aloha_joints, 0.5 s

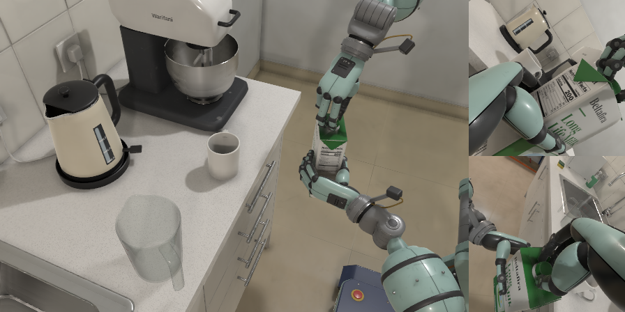R joints 103 27 -97 107 93 -49 10, 479 50 198, 1 0 -100, 31 95 0, 18, tips 15 29 124, 25 62 125, 6 63 125, -10 43 56. L joints 5 39 -43 122 128 24 -8, 486 61 95, 42 -91 3, -91 -42 -2, 53, tips 14 -1 126, 19 -69 126, 3 -69 126, -13 -70 122. Torso joints 468. Camera 412 740 761, 28 -64 -71, -92 -40 0
[0.091, 0.687, -0.750, 2.124, 2.226, 0.417, -0.133, 0.56, 0.014, -0.001, 0.126, 0.019, -0.069, 0.126, 0.003, -0.069, 0.126, -0.013, -0.070, 0.122, 1.801, 0.470, -1.697, 1.874, 1.631, -0.848, 0.179, 0.19, 0.015, 0.029, 0.124, 0.025, 0.062, 0.125, 0.006, 0.063, 0.125, -0.010, 0.043, 0.056, 0.468]

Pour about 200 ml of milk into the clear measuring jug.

[0.082, 0.682, -0.740, 2.124, 2.213, 0.409, -0.122, 0.40, 0.020, -0.044, 0.123, 0.020, -0.040, 0.115, 0.005, -0.052, 0.119, -0.013, -0.067, 0.122, 1.584, 0.400, -1.441, 1.638, 1.936, -1.159, -0.612, 0.04, 0.016, 0.055, 0.114, 0.022, 0.049, 0.120, 0.005, 0.050, 0.119, -0.010, 0.043, 0.056, 0.468]
